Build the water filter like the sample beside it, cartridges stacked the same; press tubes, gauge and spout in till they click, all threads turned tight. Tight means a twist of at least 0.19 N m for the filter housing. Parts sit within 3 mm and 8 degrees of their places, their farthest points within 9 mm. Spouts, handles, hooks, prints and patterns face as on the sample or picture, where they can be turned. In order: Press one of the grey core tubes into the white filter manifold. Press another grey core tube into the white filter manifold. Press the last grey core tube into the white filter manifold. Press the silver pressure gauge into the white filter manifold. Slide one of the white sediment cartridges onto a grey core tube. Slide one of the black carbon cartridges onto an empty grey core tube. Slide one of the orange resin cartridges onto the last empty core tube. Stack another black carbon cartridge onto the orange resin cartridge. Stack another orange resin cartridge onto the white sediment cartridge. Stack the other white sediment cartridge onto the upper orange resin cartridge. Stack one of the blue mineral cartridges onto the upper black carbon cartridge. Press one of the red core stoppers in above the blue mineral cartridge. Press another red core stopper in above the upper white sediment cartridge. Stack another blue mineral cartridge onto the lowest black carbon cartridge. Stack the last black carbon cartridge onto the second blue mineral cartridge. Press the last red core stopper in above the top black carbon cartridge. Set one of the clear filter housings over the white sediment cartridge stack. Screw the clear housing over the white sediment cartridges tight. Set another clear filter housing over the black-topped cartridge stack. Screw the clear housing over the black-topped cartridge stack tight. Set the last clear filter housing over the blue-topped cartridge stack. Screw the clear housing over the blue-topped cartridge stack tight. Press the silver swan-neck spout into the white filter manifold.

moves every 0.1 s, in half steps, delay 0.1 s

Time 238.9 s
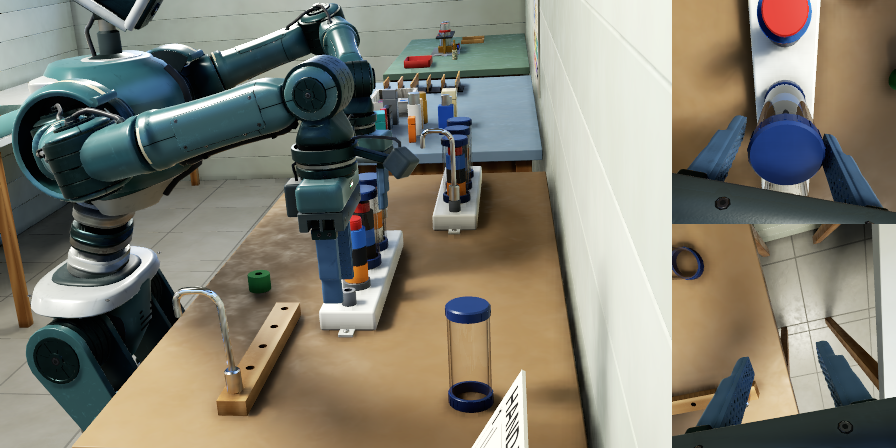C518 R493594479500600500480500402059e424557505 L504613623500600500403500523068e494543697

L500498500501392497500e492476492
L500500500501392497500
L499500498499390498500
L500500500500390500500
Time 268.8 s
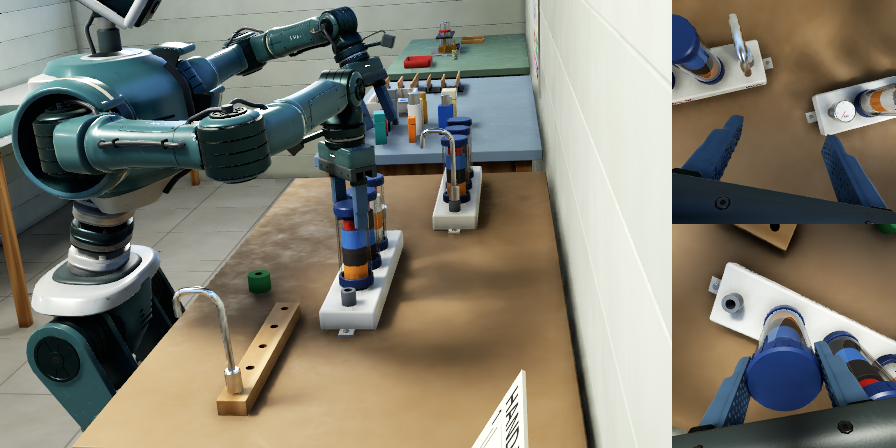C518 R499614601500600500485500599056e463562535 L519592697534591474439500420074e448559762

R500502500503610501500e497492497
R502502499503610501500
R501502497503610501500
R501502497502610499500
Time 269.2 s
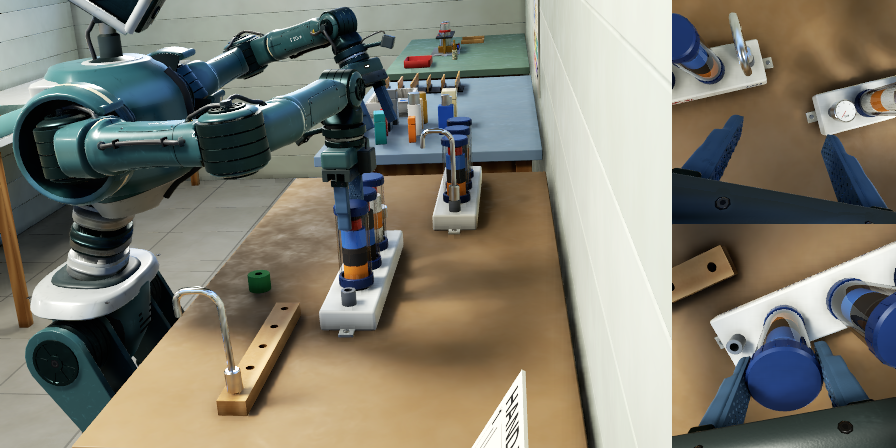C518 R499614601500600499554501584056e463561536 L519592697534591474439500420074e448561762

R501502497502610499500 L499500498
R501502497502612499500
R501502497502610499500
R500502496504610498500
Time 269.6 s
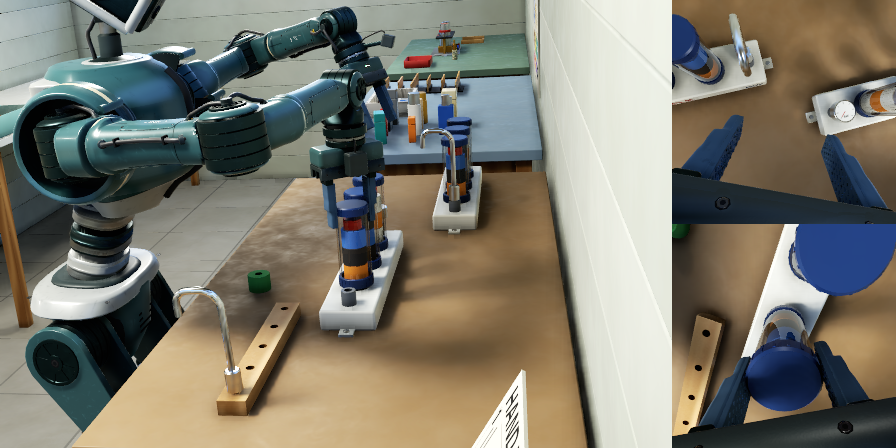C518 R499614601499600499598501518056e463560536 L519592697534591474439500420074e448561762

R498502496502610499500
R498502496501610497500
R498502496500608500500
R498502496500612500500
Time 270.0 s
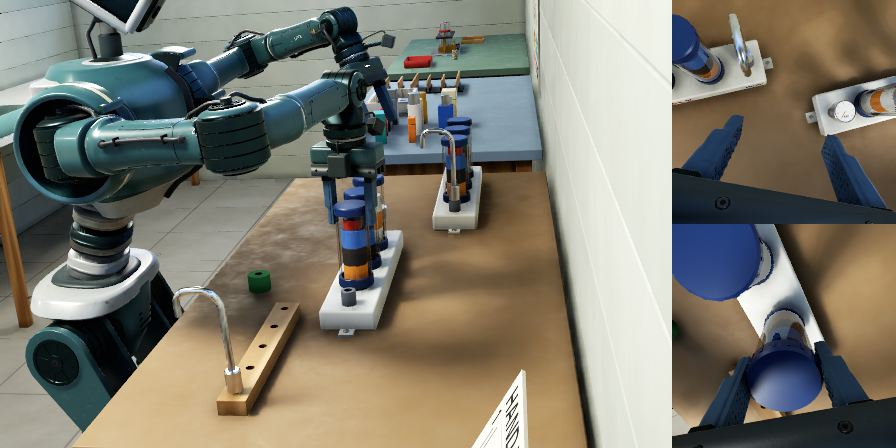C518 R499614601500600500580500440056e463560536 L519592697534591474439500420074e448561762

R498502496500610500500
R497502497500610500500
R497502497500610500500
R497502497500610500500
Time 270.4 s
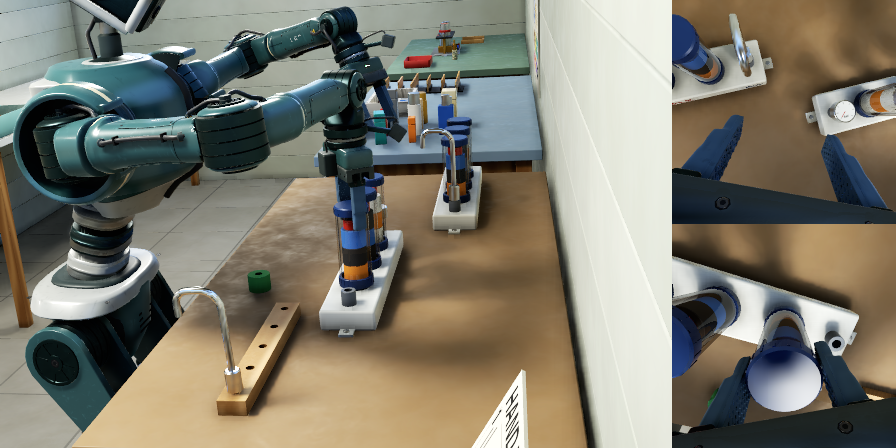C518 R500614601500600500510500401056e463559536 L519592697534591474439500420074e448561762

R497502497502608499500
R497502497502608499500
R496502500502610499500e499490498
R496502500502610499500
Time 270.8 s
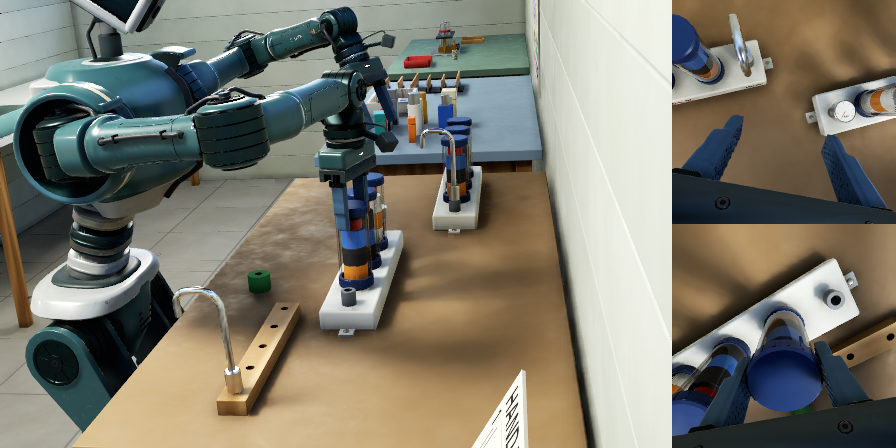C518 R499614601500600499427499432056e463558536 L519591697534591474439500420074e448560762

R496502500502610499500
R497502499502610499500
R498502501502610499500
R498502501502594499500
